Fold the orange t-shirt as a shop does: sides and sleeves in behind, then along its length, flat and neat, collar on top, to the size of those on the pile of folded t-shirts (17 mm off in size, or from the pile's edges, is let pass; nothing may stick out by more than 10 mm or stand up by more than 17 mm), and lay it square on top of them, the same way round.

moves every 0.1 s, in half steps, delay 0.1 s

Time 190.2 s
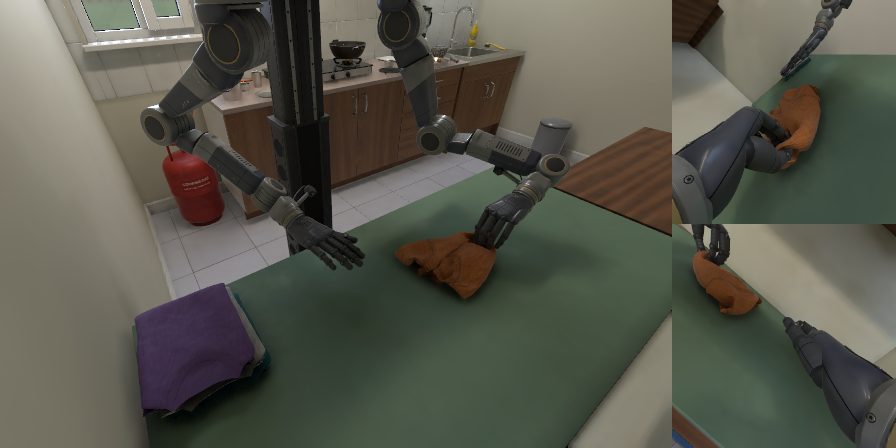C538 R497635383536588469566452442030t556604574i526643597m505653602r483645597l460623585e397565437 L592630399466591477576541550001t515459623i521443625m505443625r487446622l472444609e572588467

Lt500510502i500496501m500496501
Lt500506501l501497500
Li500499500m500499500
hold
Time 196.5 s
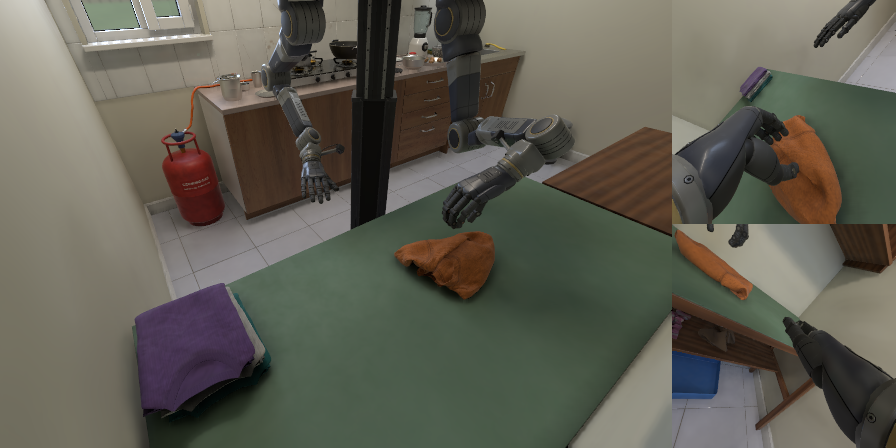C538 R488635450508588453515452413030t556603575i526643597m505653602r483645597l460623585e444565555 L573610397486599497597514521045t515483624i521423626m504423625r487423622l472421609e597589470

Rt499425543i496474520m499464520r503478518l505494508
Rt456411539i497474516m499465515r504474518l508488512
Rt441431520i498480510m500478507r503481511l509487511
Rt460460503m500489502r502483507l506492507
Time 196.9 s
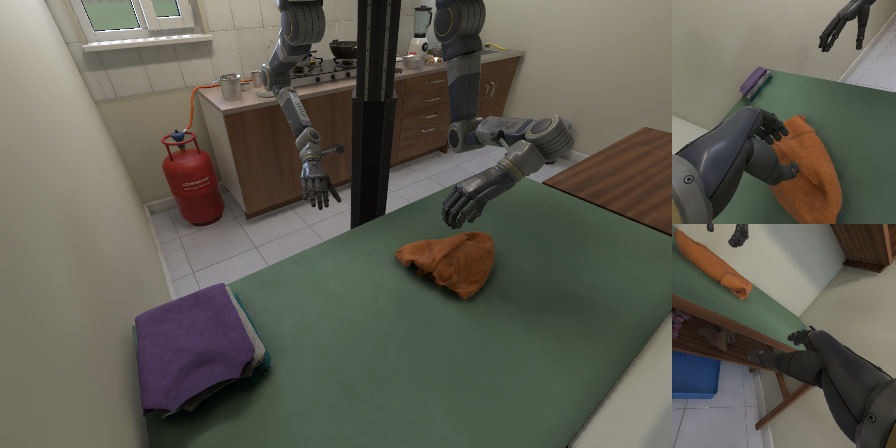C538 R487635450508588453515452413073t561529620i522616620m504618623r486624615l465616593e444565555 L573610397486599497597514521045t515483624i521423626m504423625r487423622l472421609e597589470

Rt484482497l503496503
Rt492493498m500497500l501497502
Rl501497502
Rl501497502
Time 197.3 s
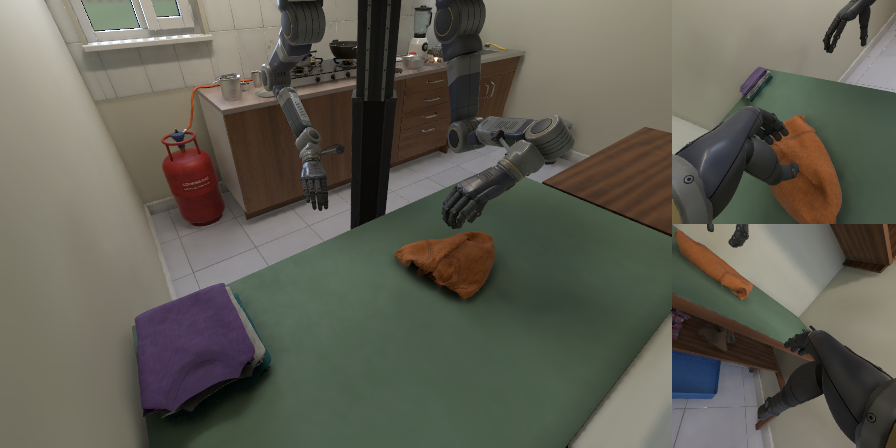C538 R487635450508588453515452413096t519488623i521605624m504607625r488607622l471607601e444565555 L573610397486599497597514521045t515483624i521423626m504423625r487423622l472421609e597589470

R501496499t499501500m500499500r500499500l501497502 L500498500
R505490491503502500500l500499501 L500496497
R508488485504504501500t500504501i500496501m500497500r500497500l500499501 L502496494
R509486484503504500500t499502501i500498501e572516521 L504496493
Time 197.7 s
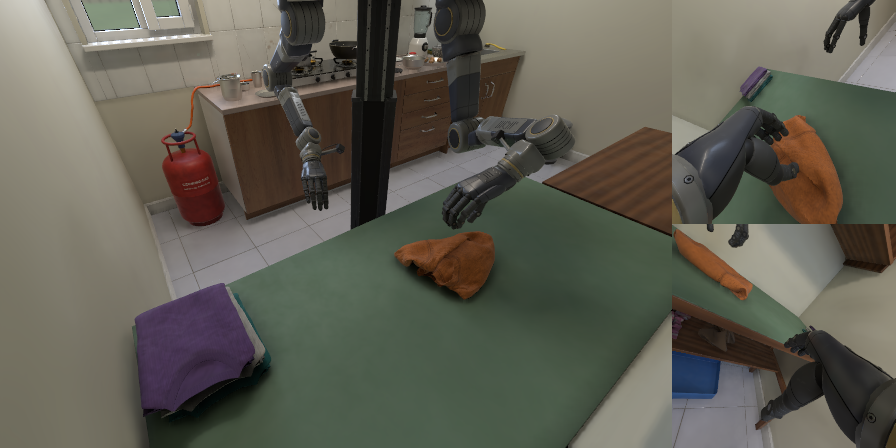C538 R488634449508588454514453413096t516489623i521605624m504606625r488606622l472604603e448566557 L572610396486599497597514521045t515483624i521423626m504423625r487423622l472421609e597589470

R512482484e582514519 L502496494
R513480485500502500500 L501496493
R506484484503504500500e637510511 L501496493
R501492490503504500500e588508500
